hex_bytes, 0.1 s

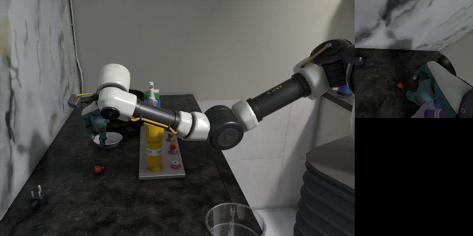R -236 378 774, 2 100 7, -71 -4 70, 23, tips 15 21 124, 15 73 125, 6 44 74, -10 40 66, -21 39 60. Base. Camera 503, 0 37 93, 100 0 0

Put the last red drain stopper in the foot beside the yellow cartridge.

7E38458D281783E8E5C3D800800800800800800800800800800800800800800800800800800
